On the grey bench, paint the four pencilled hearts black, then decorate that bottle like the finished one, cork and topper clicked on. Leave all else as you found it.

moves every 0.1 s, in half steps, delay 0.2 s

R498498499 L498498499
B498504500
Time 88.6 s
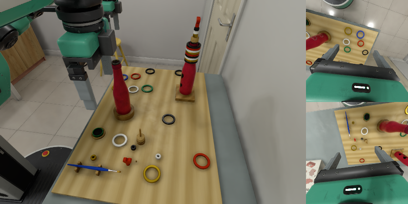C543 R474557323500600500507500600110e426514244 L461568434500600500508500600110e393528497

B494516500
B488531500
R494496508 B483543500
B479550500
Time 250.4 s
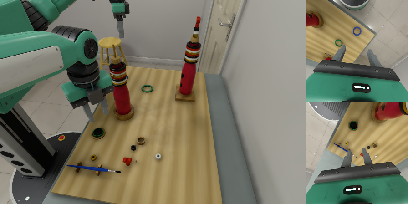C543 R461597331500600501580500560034e423523247 L467572442499600500477500597070e421526522

R475590466499520498500e494540479
R477572473500516500500e496530487
R482552482500512500500
R489526493500506500500
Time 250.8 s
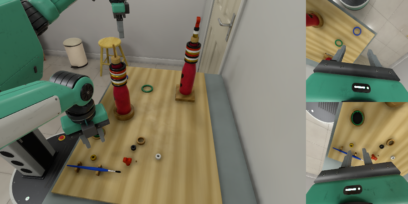C543 R456617323501600500588499547034e421532242 L467571442499600500477500597070e421526522

R495508497
hold
hold
hold
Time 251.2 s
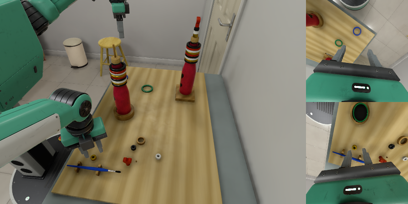C543 R454622321500600500590500543034e421534241 L467572442499600500477500597070e421526522

R493512498
R488526495
R488536493
R490540495
R493534498
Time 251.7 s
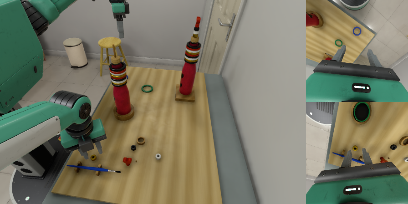C543 R453626321500600500590500543034e421536241 L467572442499600500477500597070e421526522

R498520501
R498508501
hold
R498504501500500500466
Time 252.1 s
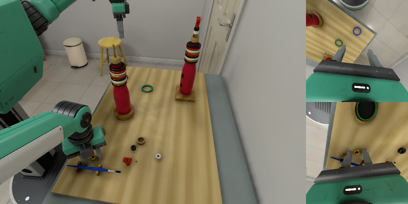C543 R452631320500600500590500543034e422539241 L467571442499600500477500597070e421526522

hold
hold
hold
hold
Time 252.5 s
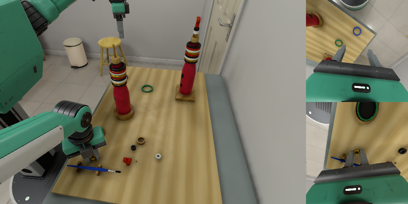C543 R451631320500600500590500543017e422539241 L467572442499600500477500597070e421526522

hold
R502494499
R502474499501498498500e494482500
R501446496499492498500
R501418489500486500500
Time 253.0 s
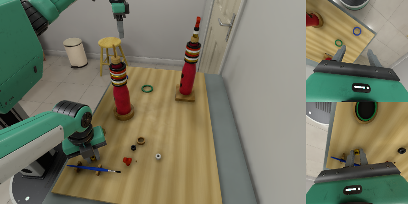C543 R452630320500600500590500544017e422537241 L467572442499600500477500597070e421526522

R504404480500482500500
R510398472500482500500
R518400470500482500500e458462485
R527400471500480500500
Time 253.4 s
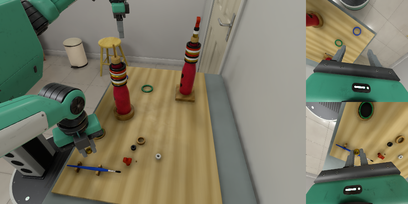C543 R454611317501600500584499554017e413530237 L467571442499600500477500597070e421526522

R532402488498480501500
R535406512498482501500
R533416540500482500500
R529422562500480500500e543454552
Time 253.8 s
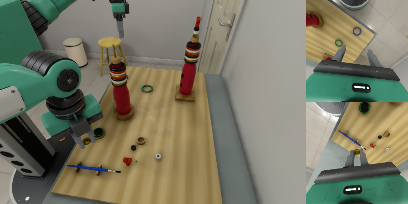C543 R460590314500600500576500565017e410523237 L467571442499600500477499597070e421526522

R522428575500480500500e548450563
R518432582500482500500e549454567
R515440585500482500500e550462569
R512442588499482498500e546464572
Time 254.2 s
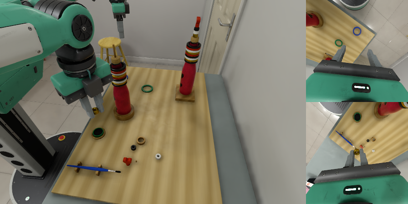C543 R466575329500600500566500575017e419513249 L467571442499600500477500597070e421526522

R510444589501482498500e543468573
R510444589502480499500e539470574
R508446589500480500500e538472578
R507446592500482500500e535472583
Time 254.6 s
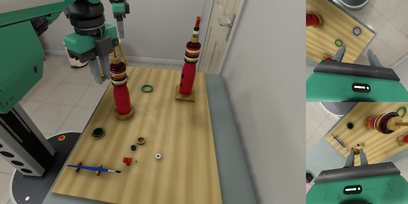C543 R469563348500600500554500584017e428505265 L467572442499600500477500597070e421526522

R505448588500482500500e530476581
R503452580502484499500e524480574
R502464562502486499500
R500478542500490500500
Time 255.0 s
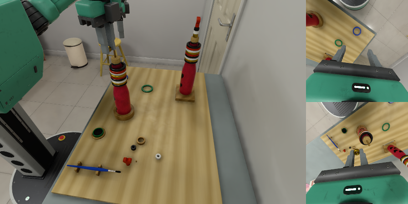C543 R471552367500600500543500590017e434499282 L467572442499600500477500597070e421526522

R501496523
R500508506
R498510499
R497506497
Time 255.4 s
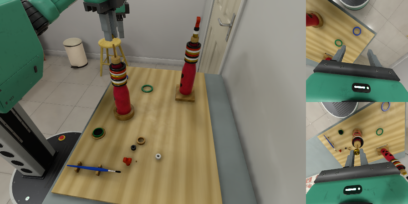C543 R472550373500600500539500592017e436498288 L467572442499600500477500597070e421526522

hold
hold
hold
hold
hold
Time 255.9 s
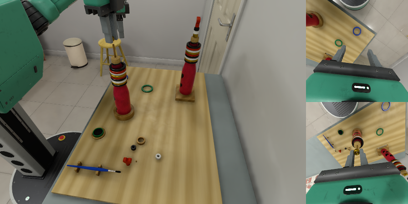C543 R472551373500600500539500592017e436499288 L467572442499600500477500597070e421526522

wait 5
R501502496
R503506497
R503512497
R499516498
R497522497
R497528497
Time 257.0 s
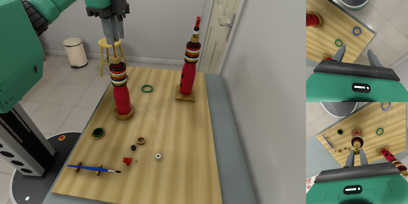C543 R473553373500600500539500592017e437500287 L467572442499600500477500597070e421526522

R499536498
R499540498e508514500
R498536499
R498522499
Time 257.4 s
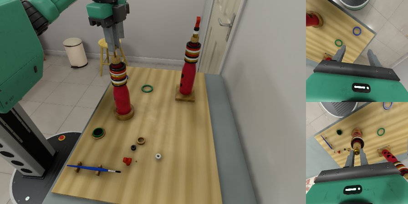C543 R473560373500600500539500592017e439503287 L467572442499600500477500597070e421526522

R497512497
R497504497502498499518
hold
R498498499500500500500
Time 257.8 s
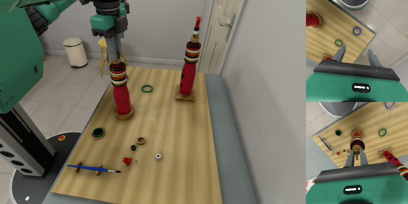C543 R473565373500600500539500592020e439504286 L467572442499600500477500597070e421526522

hold
hold
hold
R497496497
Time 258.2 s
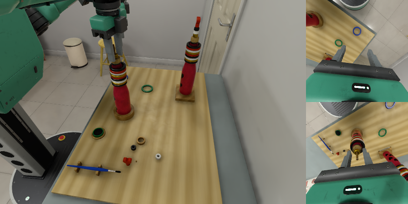C543 R473565373500600500538500592035e439504286 L467572442499600500477500597070e421526522

R497482497
R499468498
R505468494
R512482486
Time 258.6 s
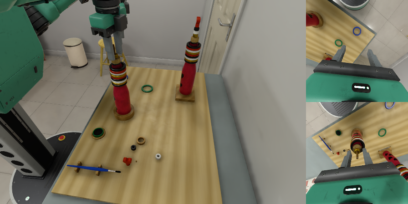C543 R473562373500600500538500592035e439503287 L467572442499600500477500597070e421526522

R529500472
R544520460e505518482
R555538446500502500500
R558552441
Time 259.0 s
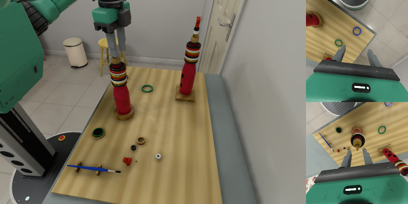C543 R477561369500600500538500592035e439504285 L467572442499600500477500597070e421526522

R554562438
R551566439
R542566439499502498500
R540570440e504540472
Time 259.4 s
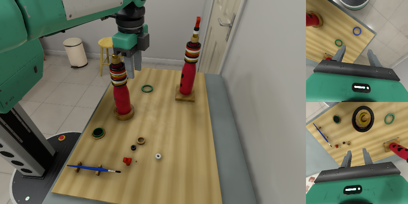C543 R491574356500600500539500592035e441514277 L467572442499600500477500597070e421526522

R538574439e504542472
R534576440e505544474
R530578441e503542474
R528578441499502498500
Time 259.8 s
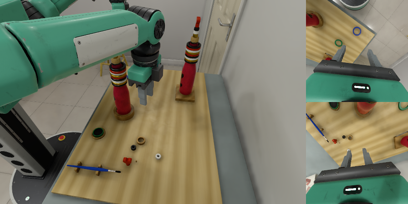C543 R499590343500600500540500592035e442523271 L467572442499600500477500597070e421526522

R525578443
R522580441
R519578444502502499500
R516576447
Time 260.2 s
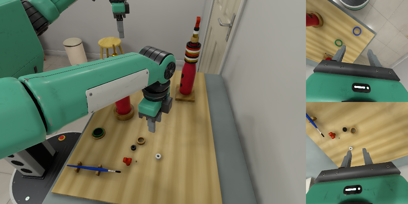C543 R505608331500600500541500591035e442532265 L467572442499600500477500597070e421526522

R513560459
R508542471
R502520485
hold
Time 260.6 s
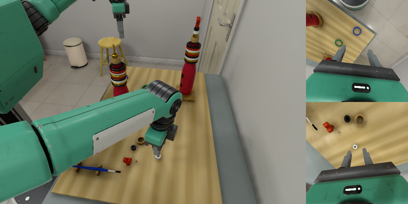C543 R508620323500600501541499591035e441539262 L467572442499600500477500597070e421526522

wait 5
R498498501
hold
R500498500
hold
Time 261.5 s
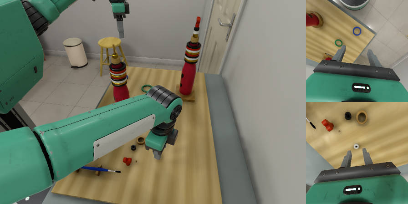C543 R508622322500600500541499591035e441540262 L467572442499600500477500597070e421526522

R498498501
hold
R496504499e504496507
R493518498e503504503
R494530500
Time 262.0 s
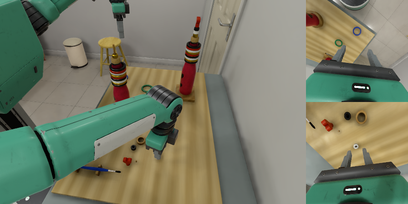C543 R508622322500600501542499591035e442540262 L467572442499600500477500597070e421526522

R494542500
R496538499
R496526499
R498512499
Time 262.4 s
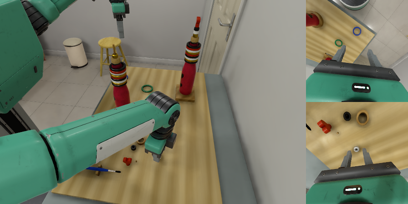C543 R507629322500600500541499591035e442543262 L467572442499600500477500597070e421526522

hold
hold
R498498499500500500465
hold
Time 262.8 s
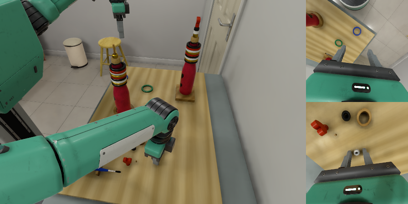C543 R507632322500600500541499591035e443544262 L467572442499600500477500597070e421526522

hold
hold
hold
hold
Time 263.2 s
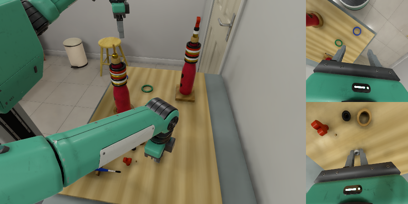C543 R507632322500600500541500591017e443544262 L467572442499600500477500597070e421526522

R498496501
R498480501
R497458503
R491430511
R485412521
R483400532500498500500e495448512
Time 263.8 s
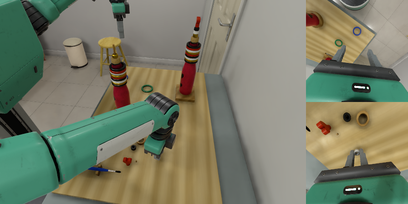C543 R507624323500600500542499591017e441541262 L467572442499600500477500597070e421526522

R480402537e497446518
R475402543
R474406545
R473410548
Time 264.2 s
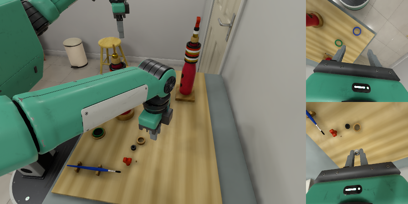C543 R503603331501600500541499591017e440529264 L467572442499600500477500597070e421526522

R469410551500498500500
R467412551e499454532
R467412556e498450536
R465414556
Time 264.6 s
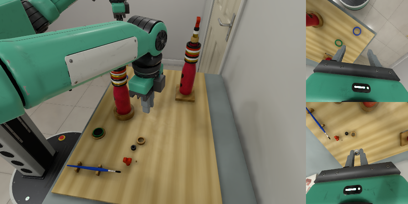C543 R497584341501600500540499592017e439520269 L467572442499600500477500597070e421526522

R461416558501498502500
R458422556
R457424559
R452426562e494456543
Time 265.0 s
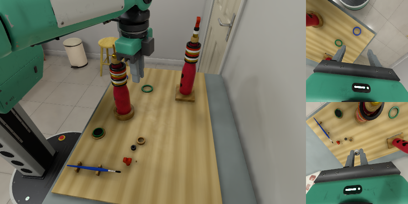C543 R490566354500600500539500592017e438510276 L467572442499600500477500597070e421526522

R448430564500498500500
R442440559
R442458551
R452478535
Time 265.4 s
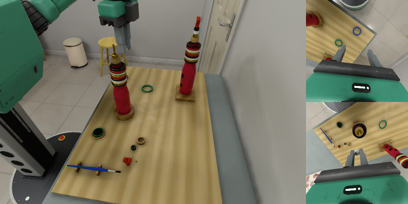C543 R479552368500600500539500592017e437501285 L467572442499600500477500597070e421526522

R466494520
R482508510
R492512502
R498510499
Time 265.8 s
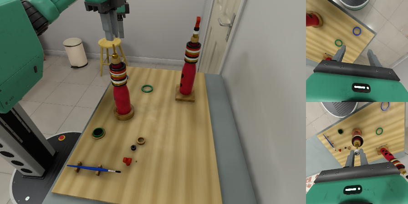C543 R472550373500600500539500592017e436499288 L467572442499600500477500597070e421526522

hold
hold
hold
hold
hold
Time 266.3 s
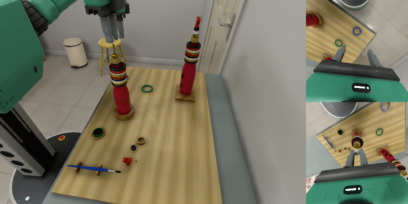C543 R472551373500600500539500592017e436499288 L467572442499600500477500597070e421526522

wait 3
R496500495e498496501
hold
R497498497
hold
hold
R499504498
R501510498
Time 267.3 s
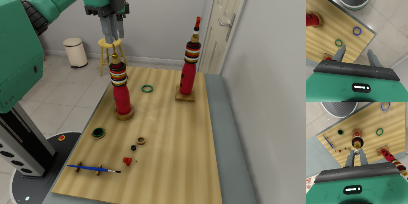C543 R472551373500600500539500592017e436499288 L467572442499600500477500597070e421526522

R501514498
R499518498
R498528499
R498534499
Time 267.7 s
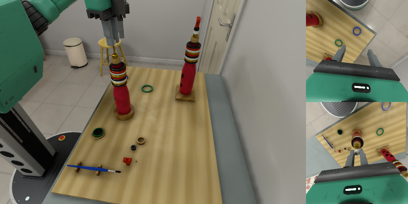C543 R473555373500600500539500592017e437500287 L467572442499600500477500597070e421526522

R497532497
R497524497
R498512499
R498502499500500500518
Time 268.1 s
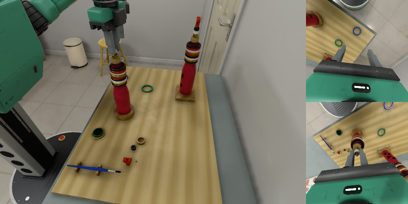C543 R472561373500600500539500592017e439503287 L467572442499600500477500597070e421526522

hold
hold
hold
hold
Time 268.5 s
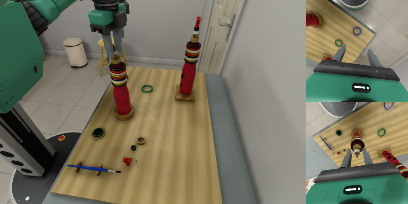C543 R472562373500600500539500592035e439503287 L467572442499600500477500597070e421526522

hold
R497496497
R497480497
R499464496
R503464491500496500500e492490500
R511478482500490500500e494498493
R524504468500486500500
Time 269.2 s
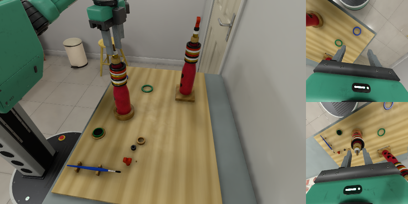C543 R473558373500600500538500592035e438502287 L467572442499600500477500597070e421526522

R533528457500482500500
R538552445500476500500
R540570438499472498500
R536580437499470498500e510554455
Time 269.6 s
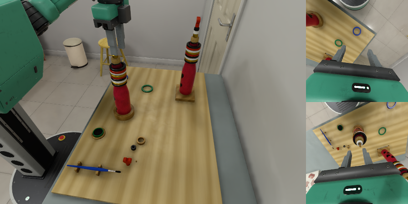C543 R478560366500600500527500596035e438507281 L467572442499600500477500597070e421526522

R530582439500470500500e508554458
R525586443500470500500e506554458
R521590444499470498500e505558461
R515590445499470498500e501556462
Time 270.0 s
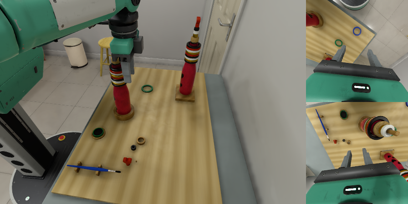C543 R486577353500600500505500600035e440518271 L467571442499600500477500597070e421526522

R511592445500470500500e497552463
R503594447500470500500
R497596449499468498500
R490592453499470498500
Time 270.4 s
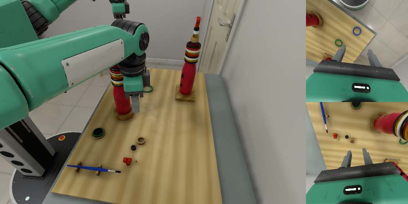C543 R489597341500600500483500598035e439530263 L467572442499600500477500597070e421526522

R485586458500472500500
R486570467500478500500
R487550479500484500500e494520485
R490526488e499508496
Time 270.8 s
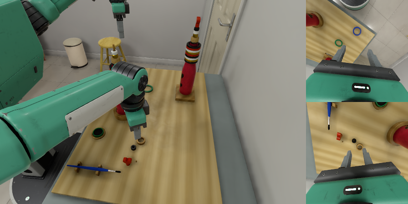C543 R487617332500600500462500592035e437540256 L467572442499600500477500597070e421526522

hold
hold
hold
hold
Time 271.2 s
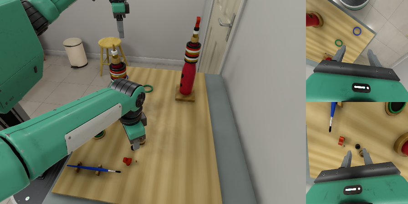C543 R486622330500600500457500590035e437541255 L467572442499600500477500597070e421526522

hold
hold
R500498500
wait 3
R496512501
R494526502
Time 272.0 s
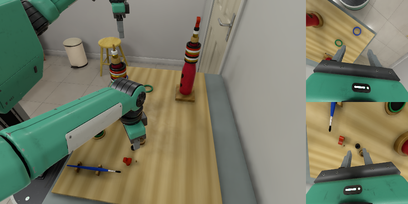C543 R486622330500600500457500590035e437541256 L467572442499600500477500597070e421526522

R494538502
R496542501
R496534501
R496520499
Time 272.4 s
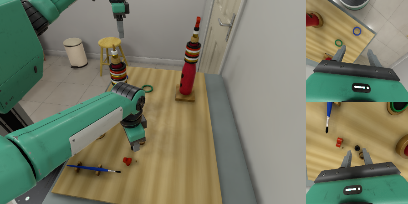C543 R486628331500600500457500590035e438545256 L467572442499600500477500597070e421526522

R498508499
hold
hold
R499502498500500500465
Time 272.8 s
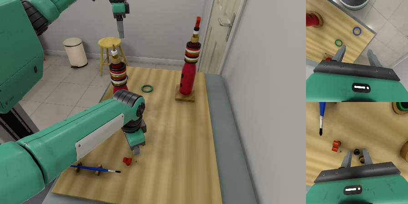C543 R485632331500600500457500590035e439546257 L467571442499600500477500597070e421526522

hold
hold
hold
hold
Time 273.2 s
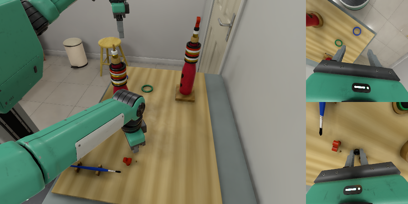C543 R485632331500600500457500590017e439546257 L467572442499600500477500597070e421526522

hold
R498498499
R499482498499502498500
R502460499500508500500
R509430502502514499500
R515410502500520500500e495454506
R525400505500522500500
